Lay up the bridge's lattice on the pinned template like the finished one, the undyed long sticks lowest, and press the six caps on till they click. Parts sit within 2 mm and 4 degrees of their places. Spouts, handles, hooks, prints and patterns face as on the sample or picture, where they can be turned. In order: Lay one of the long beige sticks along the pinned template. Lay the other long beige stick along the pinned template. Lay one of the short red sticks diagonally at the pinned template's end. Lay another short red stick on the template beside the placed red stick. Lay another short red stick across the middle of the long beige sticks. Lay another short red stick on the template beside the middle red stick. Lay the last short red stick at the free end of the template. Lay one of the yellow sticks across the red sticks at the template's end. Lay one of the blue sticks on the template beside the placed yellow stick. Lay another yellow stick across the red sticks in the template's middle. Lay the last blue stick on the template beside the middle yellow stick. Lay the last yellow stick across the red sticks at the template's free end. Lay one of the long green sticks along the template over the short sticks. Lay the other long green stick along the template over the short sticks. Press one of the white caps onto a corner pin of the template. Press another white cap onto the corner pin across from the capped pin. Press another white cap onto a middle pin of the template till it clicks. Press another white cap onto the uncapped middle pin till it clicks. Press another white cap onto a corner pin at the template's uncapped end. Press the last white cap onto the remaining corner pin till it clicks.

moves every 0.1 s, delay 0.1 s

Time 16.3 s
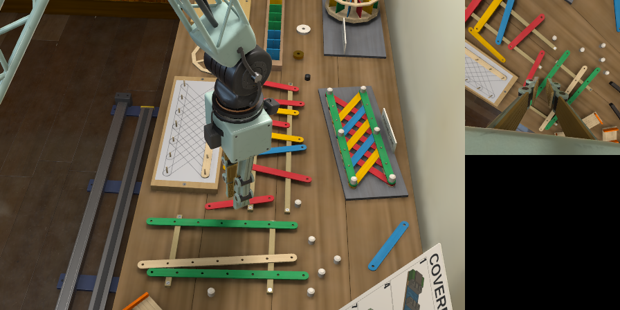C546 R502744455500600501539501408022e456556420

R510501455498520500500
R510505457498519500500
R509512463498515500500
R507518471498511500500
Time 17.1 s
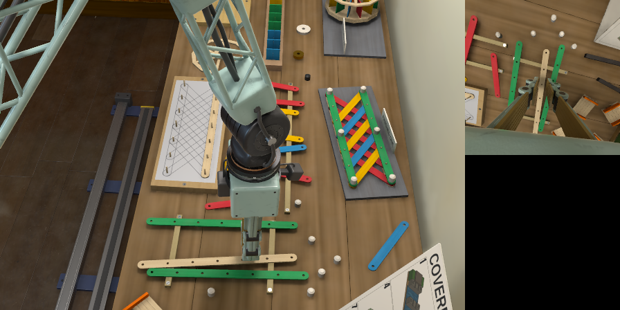C546 R508752431499600501504501400022e467558407

hold
hold
R504500501500500500504
R508499501
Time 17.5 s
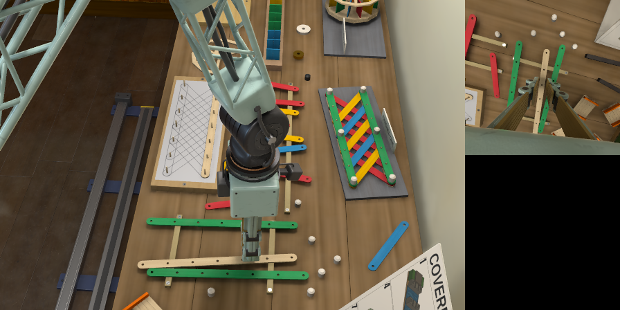C546 R508752431500600500505500400022e468559408

R509499501
R508499501
R505500501
hold
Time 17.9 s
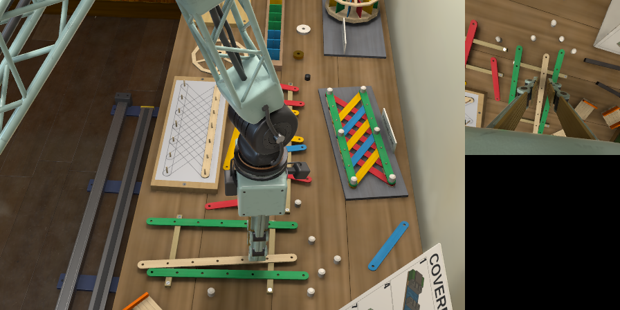C546 R511752431500600500504500400026e469560408

hold
hold
R500505500
R500511500
